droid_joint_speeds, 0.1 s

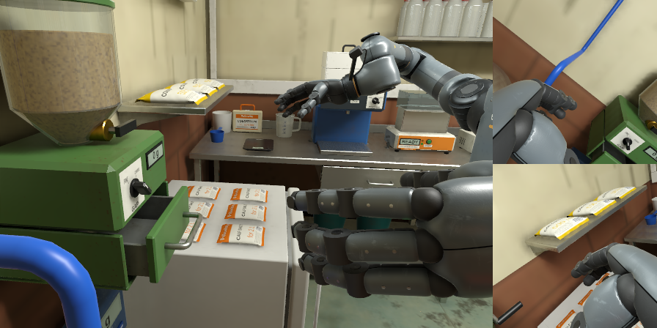R joints 51 101 -27 139 -128 76 -34, 523 -220 1281, 76 37 -53, 47 -88 5, 91, tips 17 -7 124, 28 99 125, 6 101 125, -17 100 121. L joints -18 57 44 116 -84 53 -121, 485 359 1308, 50 -81 -30, -84 -54 7, 96, tips 17 13 122, 29 -106 124, 6 -107 125, -18 -107 121. Torso joints 753. Camera 561 608 1421, 8 -94 -33, -100 -9 2

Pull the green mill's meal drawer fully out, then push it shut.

[0.29, -0.96, -0.42, -0.14, -0.74, 0.60, -0.63, 0.27, 0.000, 0.043, 0.003, -0.005, -0.050, -0.003, 0.000, -0.047, 0.000, 0.004, -0.038, 0.000, -0.01, -0.01, 0.01, 0.00, 0.01, 0.01, -0.01, 0.00, 0.000, 0.000, 0.000, 0.000, 0.000, 0.000, 0.000, 0.000, 0.000, 0.000, 0.000, 0.000, 0.000]
